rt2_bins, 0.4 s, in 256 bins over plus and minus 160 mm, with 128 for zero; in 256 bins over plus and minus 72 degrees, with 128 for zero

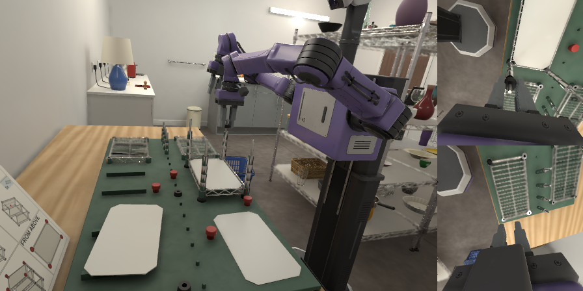R 443 -296 263, 21 0 -98, 98 3 21, 20. L 438 -66 179, 0 0 -100, 100 2 0, 23. Base. Camera 728 832 407, -27 -91 -32, -96 25 10

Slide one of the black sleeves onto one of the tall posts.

0 128 128 128 128 128 128 201 128 128 120 128 128 128 255 128 128 128
